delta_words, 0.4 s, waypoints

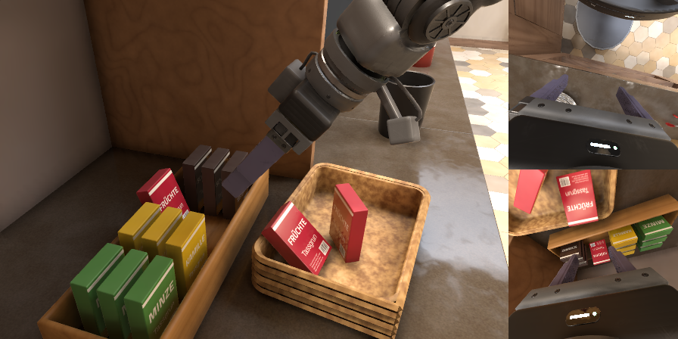R -4 261 434, -55 80 25, -41 0 -91, 69. L 625 170 -24, 0 100 0, 95 0 -31, 110. Camera 398, 0 52 85, 100 0 0

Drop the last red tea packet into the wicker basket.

R left 93 down 7 away 31 tipnear 1 ccw 5 tipright 1 L right 0
